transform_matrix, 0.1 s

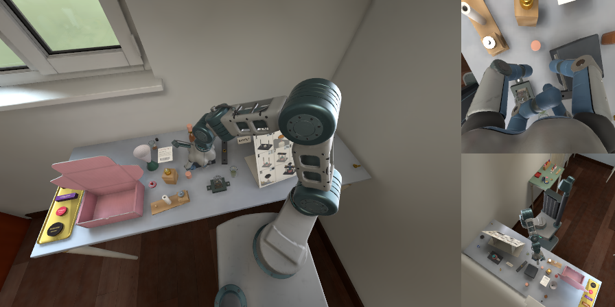R 410 256 939, 14 25 -96, 61 -79 -11, 34, tips 0 -27 157, 39 0 158, 0 26 158, 24 0 98. Base. Head -6 54. Camera 12 156 1555, 58 -6 -81, -10 -100 0
matrix: 0.780 0.609 0.145 0.410 0.566 -0.785 0.250 0.256 0.266 -0.113 -0.957 0.939; gripper: 0.034; thumb: 0.000 -0.027 0.157; index: 0.039 0.000 0.158; middle: 0.000 0.026 0.158; ring: 0.024 0.000 0.098
base: 0.000 0.000 0.000
head: -0.098 0.950

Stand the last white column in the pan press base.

matrix: 0.674 0.727 0.130 0.388 0.664 -0.673 0.326 0.285 0.325 -0.134 -0.936 0.942; thumb: 0.000 -0.027 0.158; ring: 0.023 0.000 0.099
